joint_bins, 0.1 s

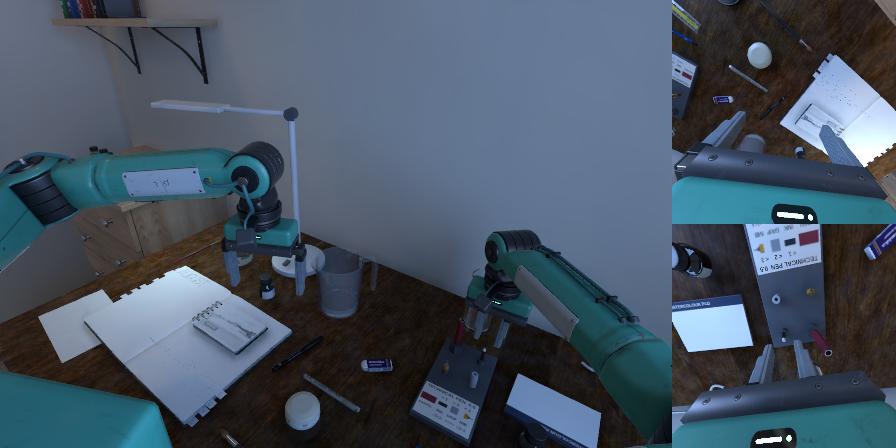R joints 88 67 -90 86 89 -88 41, 606 -513 93, 1 0 -100, 37 93 0, 30. L joints 102 6 -83 93 -77 98 -91, 492 -96 251, 0 0 -100, 0 100 0, 110. Torso joints 511. Base. Camera 11 -314 650, 86 17 -48, 20 -98 1

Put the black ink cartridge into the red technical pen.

128 128 124 127 128 132 128 69 128 128 128 128 128 128 128 255 128 128 128 128
